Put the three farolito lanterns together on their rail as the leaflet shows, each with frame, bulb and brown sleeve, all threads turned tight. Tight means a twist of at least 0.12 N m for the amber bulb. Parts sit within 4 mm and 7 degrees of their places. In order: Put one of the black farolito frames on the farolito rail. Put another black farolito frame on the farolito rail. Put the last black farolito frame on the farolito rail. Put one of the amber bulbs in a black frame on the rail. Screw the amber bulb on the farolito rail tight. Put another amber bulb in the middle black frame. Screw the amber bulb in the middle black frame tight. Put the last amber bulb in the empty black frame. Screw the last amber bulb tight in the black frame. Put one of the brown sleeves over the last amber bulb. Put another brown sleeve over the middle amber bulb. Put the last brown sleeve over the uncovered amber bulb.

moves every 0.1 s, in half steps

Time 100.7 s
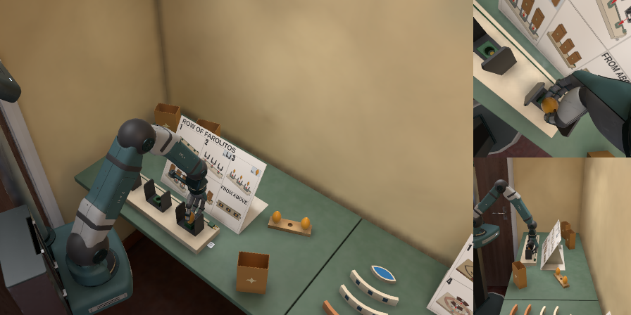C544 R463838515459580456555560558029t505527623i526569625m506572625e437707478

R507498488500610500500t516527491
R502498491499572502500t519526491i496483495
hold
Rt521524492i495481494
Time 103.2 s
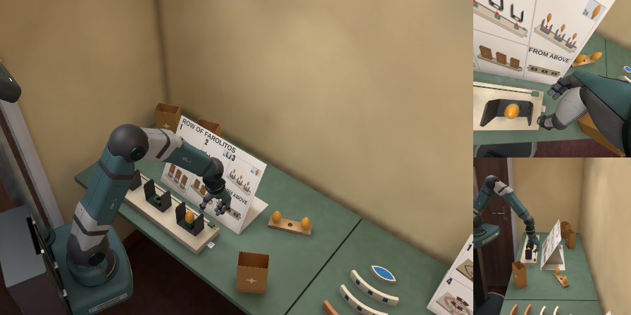C544 R482820509453587487582549531050t515514624i524579625m507579625e435699464

R616510486512490476500
R616512495511492473500
R616514505510492472500
R614518514510492472500
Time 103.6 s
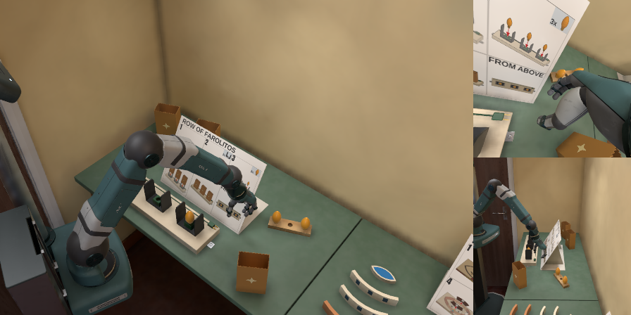C544 R510823508472596492587529541050t515514624i524579625m506579625e445704463

R611522525508492473500
R609524533508492473500
R604524542508492473500
R595524545510492475500
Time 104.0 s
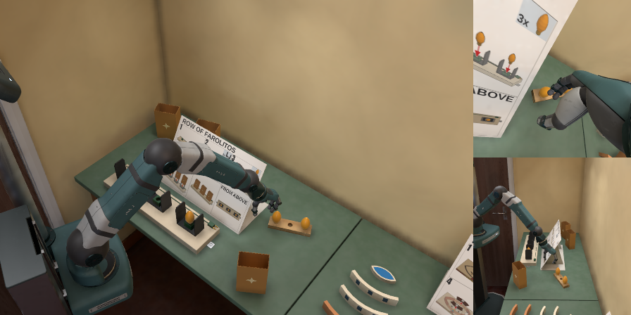C544 R530828515487599496588513546050t515514624i524579625m506579625e455714467

R582522545507494478500
R558518536505496484500
R537512524504498488500
R517506514503498492500
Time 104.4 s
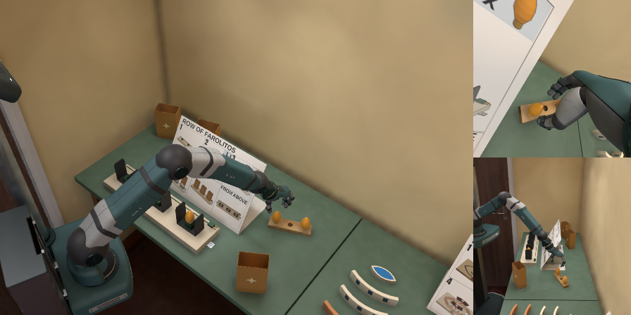C544 R544831522499600500587501549050t515514624i524579625m506579625e462723471

R506502505
hold
hold
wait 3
R499516502
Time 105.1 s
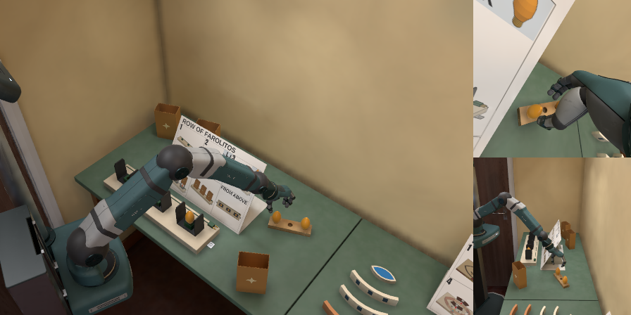C544 R545832523500600500587500550050t515514624i524579625m506579625e462723471

R498534503
R499554502
R500564500t500507500i500494500m500494500
R500558500t500513500i500488500m500488500
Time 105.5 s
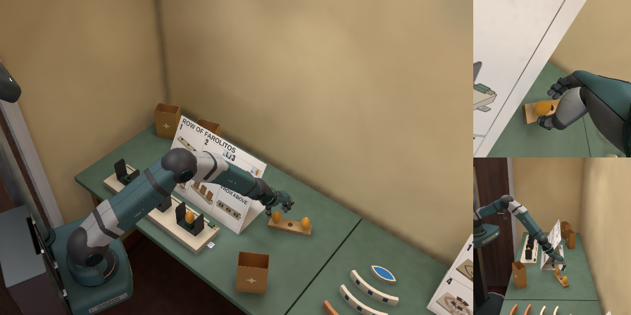C544 R544841523500600500587500550048t515516624i524578625m506578625e465729473

R500544500i500488500m500488500
R500524500t500511500i500488500m500488500
Rt500499500i500496500m500497500
Rt501503499i499499499m500500499
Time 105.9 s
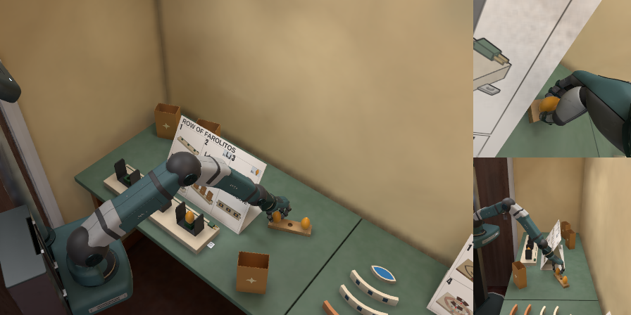C544 R544847523500600500587500550029t515523625i525567626m507567626e467733474

Rt501509497i499499498m500499498
Rt501512497
Rt501510498i499496499m500497499
Ri499494499m500495498
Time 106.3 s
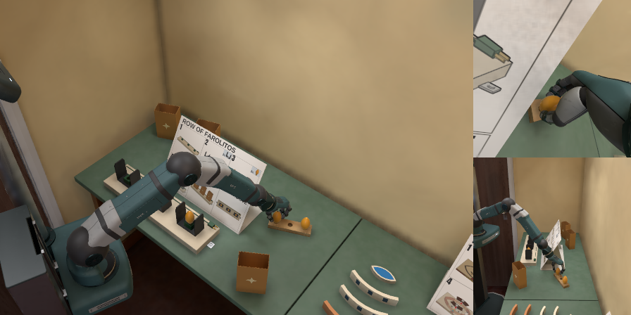C544 R544847523500600500587500550029t515526624i524569625m507569625e467733474

hold
hold
R500486500
R500470500
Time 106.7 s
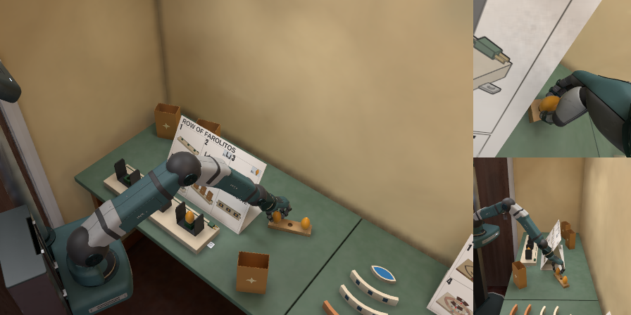C544 R544847523500600500587500550028t515525624i524568625m507568625e467732474

R500448500
R500432500
R497408500
R490394500
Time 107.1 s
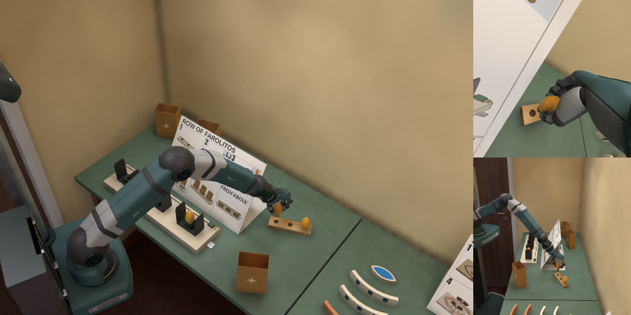C544 R544833523500600500587499550028t515525624i524568625m507568625e462724472

R477390497498496499500
R462396493497494500500
R440420488496490499500
R421446483494488498500
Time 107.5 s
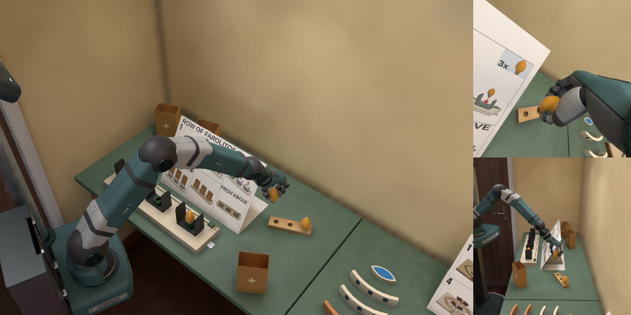C544 R536812522502600499585499553028t515525624i524568625m507568624e451709466

R403474481494484498500
R393492484494484498500
R388500487496482499500
R387502491496482499500
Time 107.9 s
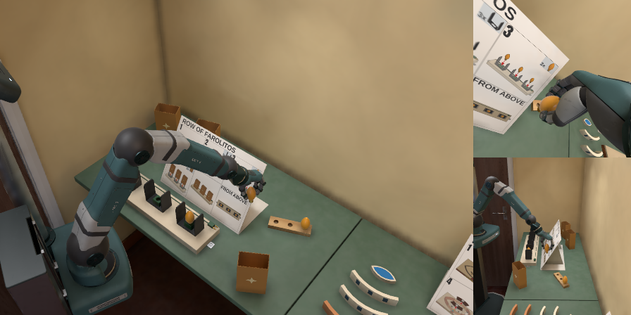C544 R515809518505600496578499563028t515525624i524568625m507568624e437699461

R387502497496480499500
R388502503497480500500
R387502510497480500500
R386502514499480502500
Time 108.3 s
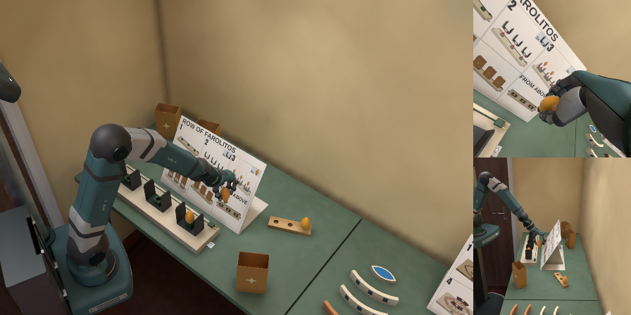C544 R492809518507600494568500573028t515525624i524568625m507568624e425693457

R386502521500480503500
R386502527500478503500
R389500534502478504500
R389500539502478504500
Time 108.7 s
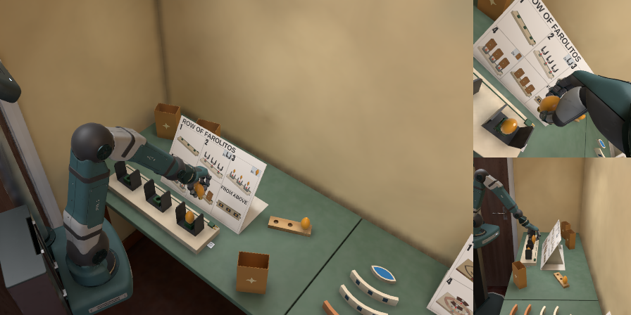C544 R470809522507600496556500583028t515525624i524568625m507568624e416690454

R391502544502478507500
R392502549502478507500
R394502553502478507500t500510498m499496499
R395506557503478505500
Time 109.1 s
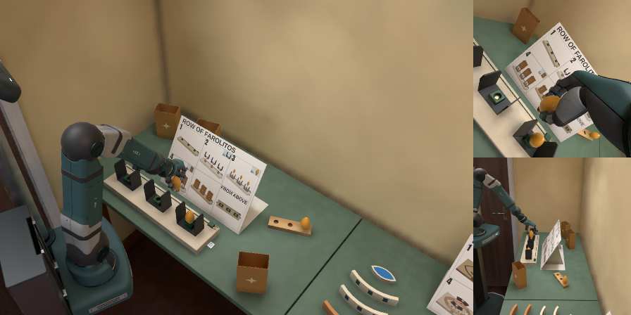C544 R449809531504600498542500591028t515525624i524568625m506568625e411689454

R404526554503480505500
R416550548502484507500
R437574537501490506500
R460584524502494504500
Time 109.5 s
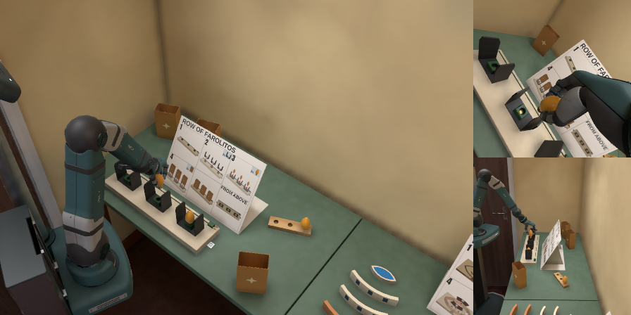C544 R433818540501600499532501595028t515525624i524568625m506568625e411692465

R480572512502496501500
R489548504
R494524501
R497508500
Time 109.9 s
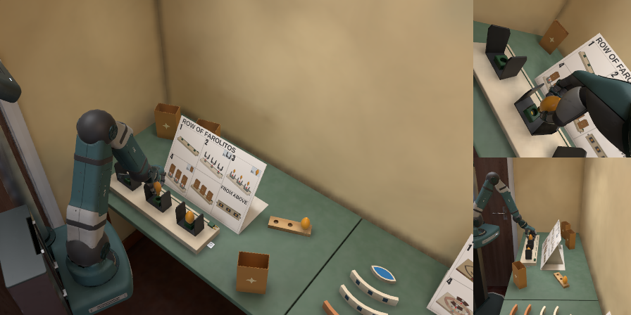C544 R430829541500600500530500595028t515525624i524568625m506568625e414697475

hold
hold
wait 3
R498508499
R500516497
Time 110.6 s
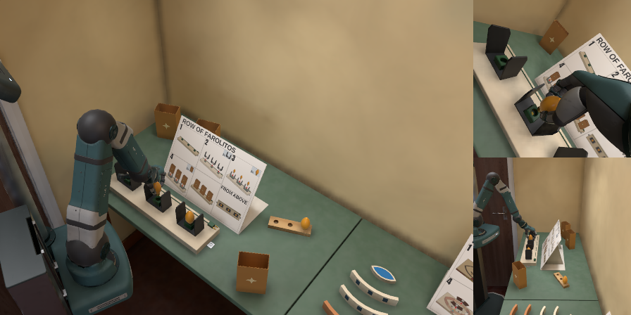C544 R430829542500600500530500595028t515525624i524568625m506568625e414698476

R500522497
R500522500
R500520500
R500516500
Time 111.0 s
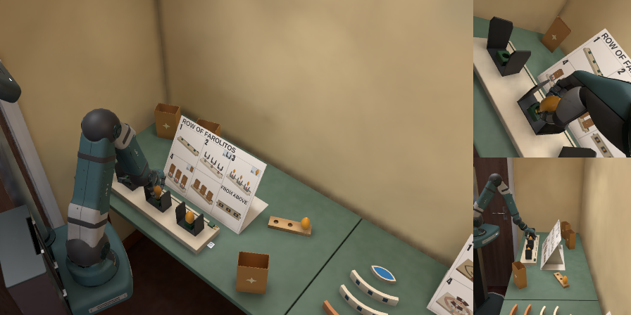C544 R430834541500600500530500595028t515525624i524568625m506568625e415700480

R501514498
R500512500
R500508500
hold
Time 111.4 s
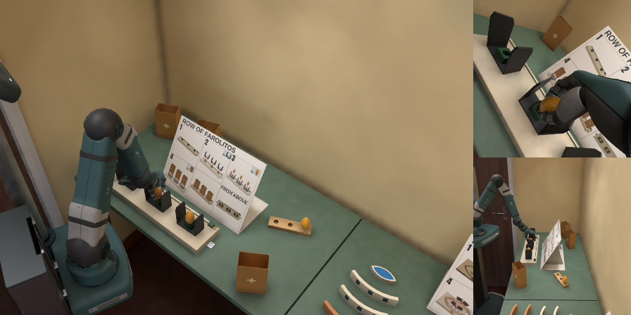C544 R430836541500600500530500595028t514525624i524568625m506568625e416701482

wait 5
Rt500505499i500497500m500498500
Rt501500500i500499500m500499500
Rt500498500i500502500m500502500
Rt500496500i500504500m500504500
Rt500494500i500507500m500507500
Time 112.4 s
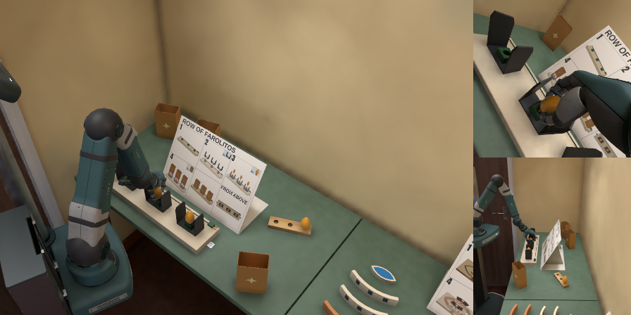C544 R430837541500600500530500595034t514522624i524571625m506571625e416702482

Ri500506500m500506500
hold
hold
R500500503492498501500
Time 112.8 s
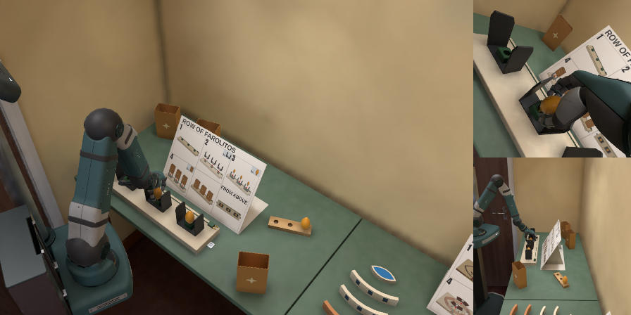C544 R430837541500600500530500595043t514518624i524576625m506576625e416702482

R501500506475492503500m501500500
R501500508452482505500
R500500513430474511500
R502498514425470514500t501503500i500499500
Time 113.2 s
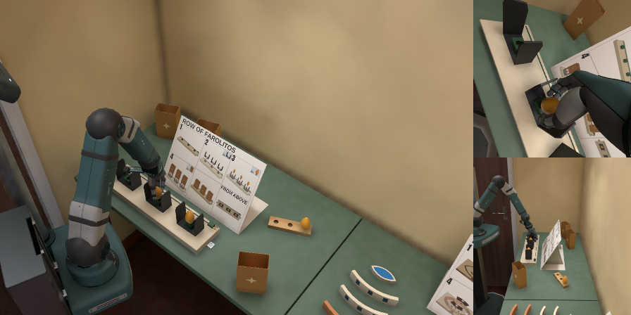C544 R430837541498595468518531593044t515517624i524576625m507576625e416704485

R501498511438474514500t501508500i500497500m500497500
R501500506460482509500t500504500i500495500m500491500
R499500502481490505500t500504500i500495500m500494500
R502500501496518502500t500498500i500495500m500496500
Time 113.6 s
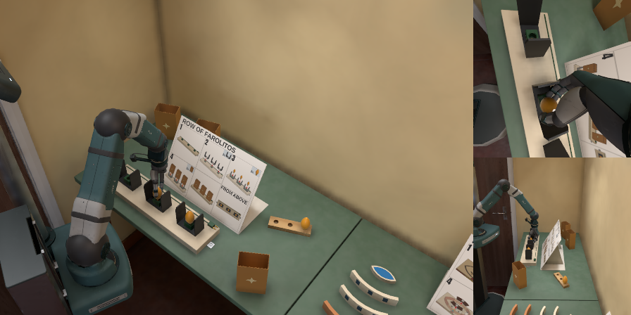C544 R430836542498580440503560580035t515522624i524572625m507571625e418711494

R507500498500566500500i500495500m500501500
R509500495500602500500t501505499i500499499m500498499
R511500493500614500500t501512498i499496499m499494498
R510500490500614500500t501517496i499494498m499491497
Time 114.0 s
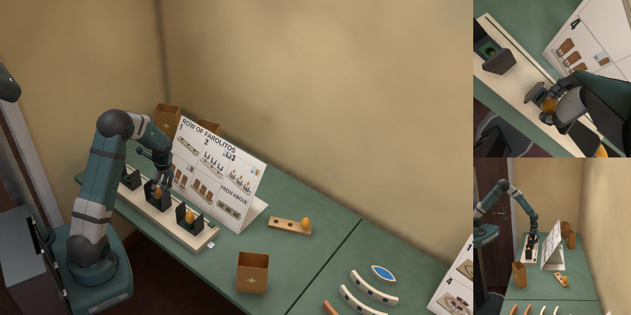C544 R431836542459580456555560558033t516523624i524570625m506571625e420710492

R509498489500614500500t501512498m499493498
R507498491500596500500t500506499i499497499m500496499
R505500494500554500500t499500500i499500500m501500500
R501498498500496500500t500497500i500502500m501502500
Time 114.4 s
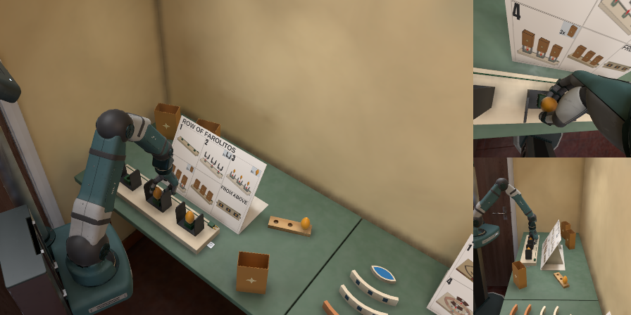C544 R431836542442580483577560522034t516522624i524571625m507572625e421708489

R498498503500436500500i500502500m500503500
R494500508500398500500m500502500
R493500509500384500500
R488500508500384500500
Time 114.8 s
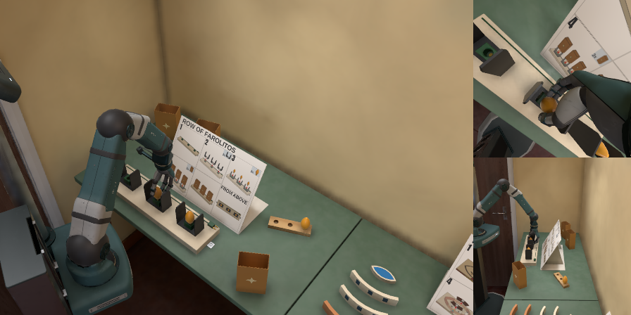C544 R431836542467580449543560567038t516520624i524573625m507574625e420710491

R489500504500386500500i500501500
R490500503500406500500t499504500i500496500m500495500
R496500502500448500500
R500500500500504500500t499504500m500495500
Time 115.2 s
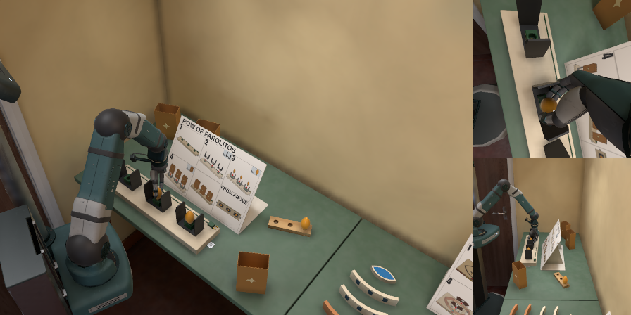C544 R430836542497580440504560580034t516522624i524570625m507571625e418711494

R507500498500564500500t500502500i499500500m500499500
R511500496500602500500t501508499i499498500m499497499
R512500492500614500500t502514497i499495499m499493498
R510500490500614500500t502516496i499493498m499492497
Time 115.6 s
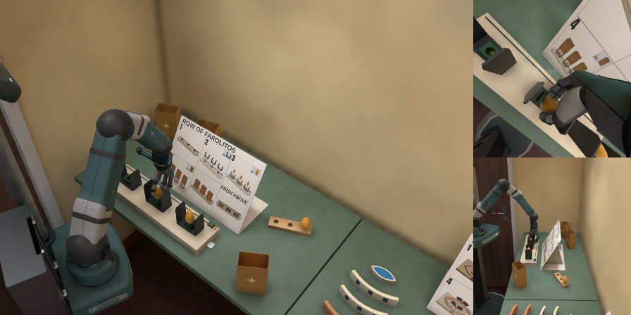C544 R431836542459580456555560558032t515524624i524570625m506571625e420710492

R507500491500614500500t501516496i499491498m500491497
R506500489500596500500t500508499i499495500m500495499
R503500493500554500500t500501500i500500501m500500501
R501500498500496500500t500498500i500502500m500502500
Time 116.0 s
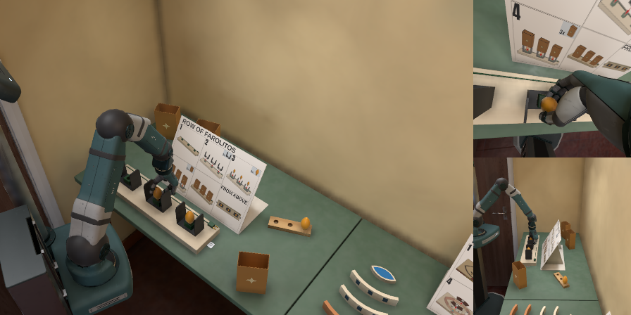C544 R431836541442580484577560523034t516523624i524571626m506572626e421707489

R496500505500436500500t500497500i500503500m500503500
R494500508499398502500
R493500509497384500500m500502500
R491500508500384500500
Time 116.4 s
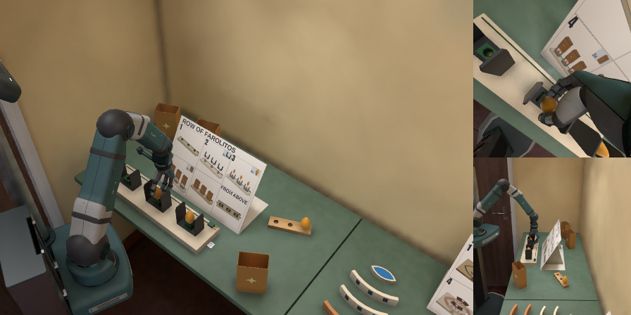C544 R431836542462580453550560562039t516520624i524573626m506574626e420710492

R489500504500386500500i500501500
R490500503500406500500t499505500i500493500m500494500
R494500501500448500500
R500500500500504500500t500505500m500494500
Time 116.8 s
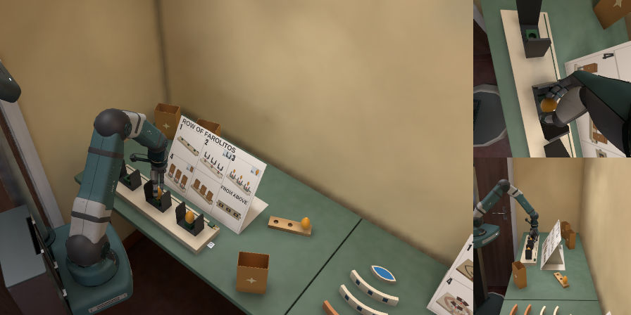C544 R430836542497580440504560580034t515522625i524570626m506571626e418711494

R507500498500562500500t500503499i499497499m500498499
R511500496500600500500t501510498i499495498m500496498
R512500492500614500500t502515496i499492497m500493497
R510498490500614500500t502516496i499491498m500492497
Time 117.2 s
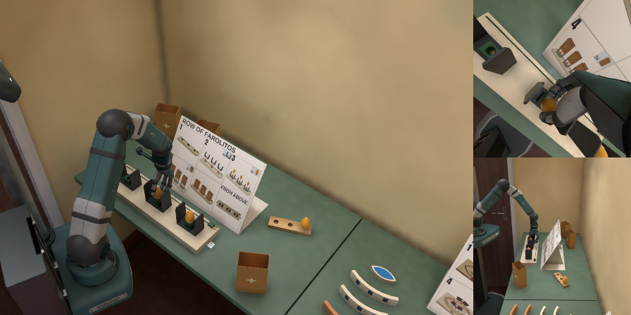C544 R430837542464580452548560564032t515523624i524569625m506571625e420710492

R509498489500612500500
R506498489500592500500
R503498493500550500500
hold
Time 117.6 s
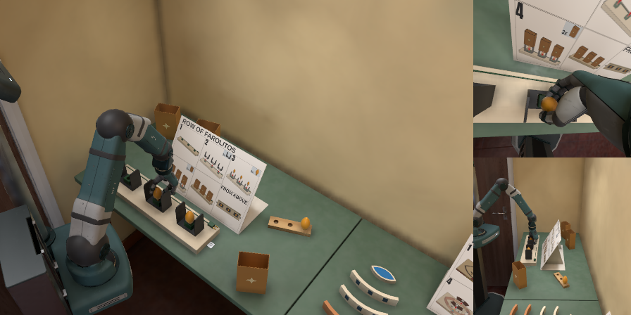C544 R431837541443580483576560524031t516524624i525570626m507571625e421708489

R501498498
hold
R501498498500500500500t500508499i499495499m500496499
R501496498500502500500t500501500i500499500m500499500
R500496500500480500500t500498500i500502500m500502500
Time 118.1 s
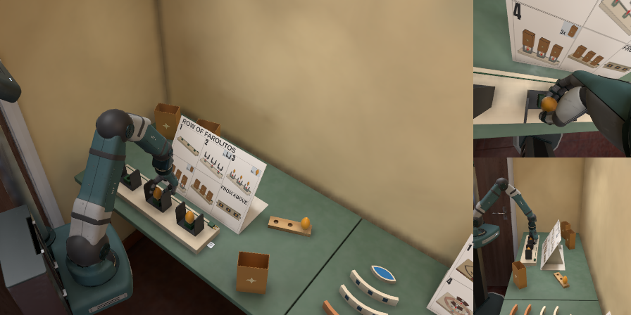C544 R431836541443580483576560524033t516523624i525571626m507572626e421708489

R496496505500436500500t500497500i500504500m500504500
R494498508500400500500
R493500509500388500500
R489500507500386500500m500499500
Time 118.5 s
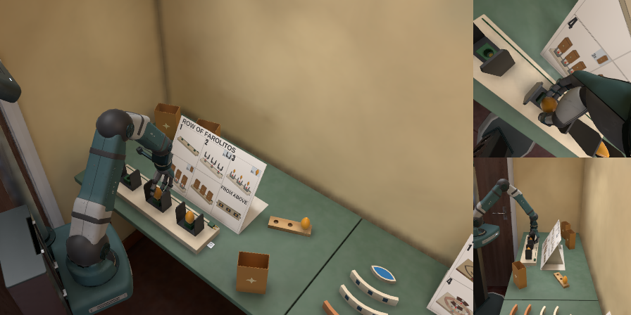C544 R431836542467580450544560567039t516520624i525574626m507575626e420709491

R489498504500386500500i499502500
R490500503500406500500t499505500i499493500m500495500
R496500502500448500500m500495500
R501500498500504500500i499493499m499500500
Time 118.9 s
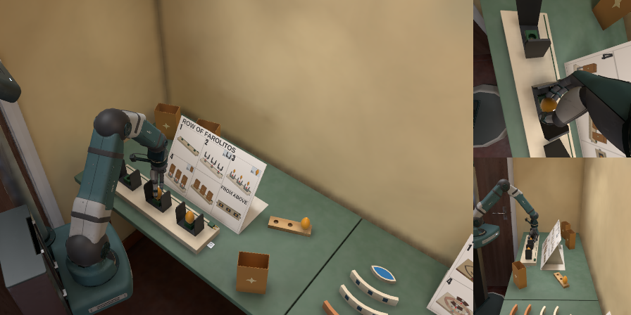C544 R430836542497580440504560580034t516522625i524570626m507572626e418711493

R507500498500564500500i499497499m500498499
R511500496499602502500t501509498i499495498m500495498
R513500493500614500500t502513497i499492498m500492498
R510500490500616500500t502515497m500492498
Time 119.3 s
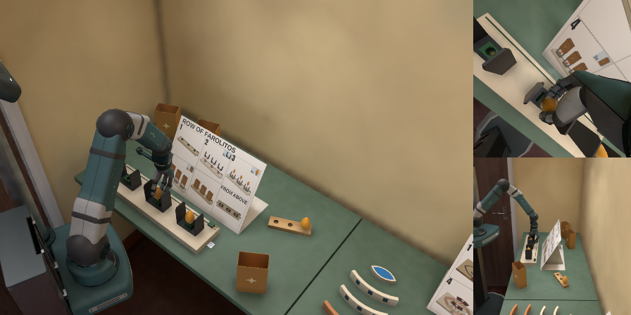C544 R431836542459580456555560559032t516524624i525570626m507572625e420710492

R507498488500616500500t501515496i498491498
R506498489500594500500t500508498i499495499m500496499
R503498493500552500500t500501500i500499500m500499500
R500498497499496502500t500497500i500502500m500502500
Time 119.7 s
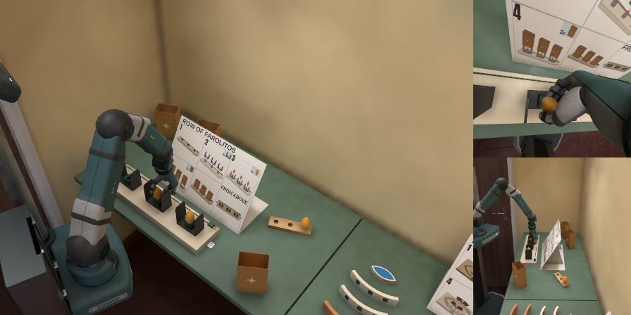C544 R431836541442580484577560523034t516523624i525571626m507573626e421707489

R498500503499436502500t500496500i500503500m500503500
R494500508500398500500
R490500510500384500500
R489500507500384500500m500499500
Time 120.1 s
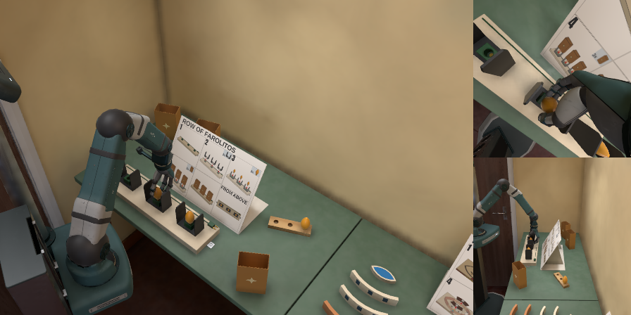C544 R430836542467580450544560567040t516520624i525574626m507575626e420710491

R489500504500386500500i499501500
R490500503500406500500t499505500i499493500m500495500
R496500502500448500500i499494500m500494500
R503498500500504500500i500493500m499500500
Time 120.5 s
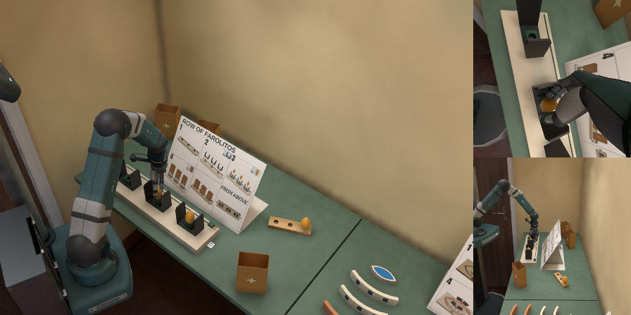C544 R430836542497580440504560580034t515522625i524570626m507572626e418711494

R508498496500564500500i500497499m500498499
R509500495500602500500t500508498i499494498m500495498
R511500493500614500500t502513497i498491498m500491498
R510500490500616500500t502515496i498490497m499491497
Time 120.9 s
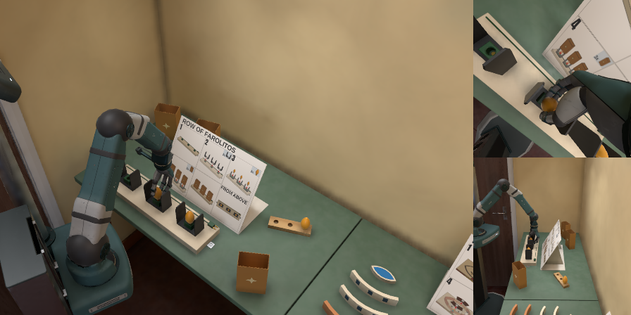C544 R430836542464580452548560564032t515524624i525570626m507572625e420710492

R509498489500616500500t502514497
R507498488500596500500t501507499i499495499m500495499
R505498491500552500500t499500500i500499500m501500500
R501498496500496500500t499498500i500502500m501503500
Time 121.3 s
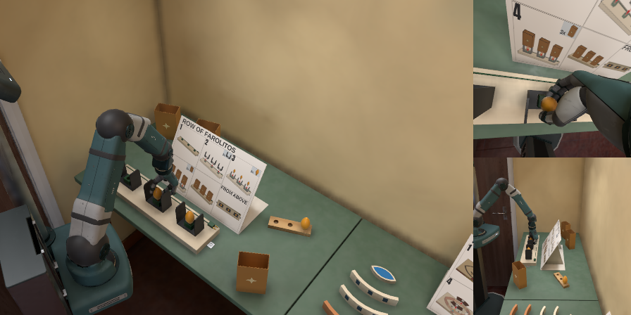C544 R431836542442580483577560523034t516523624i525571626m507573626e421708489

R498498503499436502500t499497500i500503500m500504500
R494500508499398502500
R491500508500386500500m500501500
R489500507500384500500m500499500
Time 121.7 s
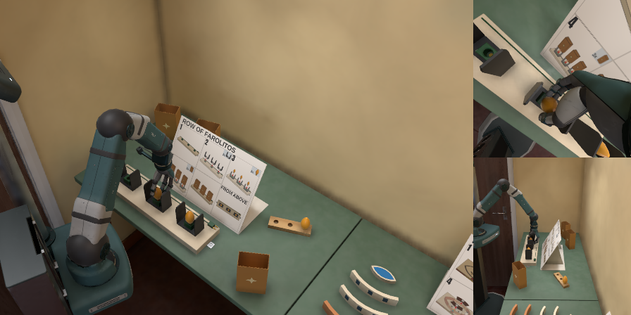C544 R430836542467580450544560567039t515521624i525574626m507576625e420710492

R489500504500386500500t500499500i499502500
R490500503500406500500t500505500i499493500m500495500
R494500501500448500500i499493500m500495500
R501500498500504500500i500493500m500498500
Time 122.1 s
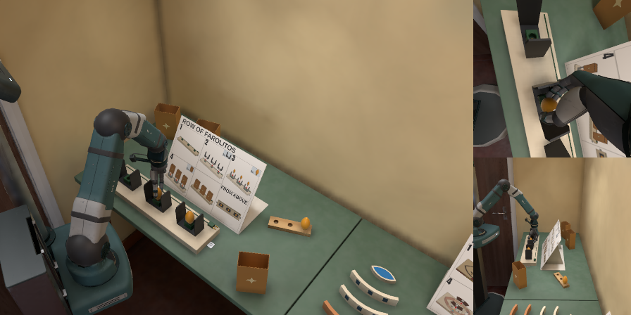C544 R430836542497580440504560580034t515523624i524571626m507573626e418711494

R507500498500562500500t500502499i499497499m500498499
R511500496500600500500t501508498i499495498m500495498
R512500492500614500500t502514497i498492498m499492498
R510498490500614500500t502513497m499493498
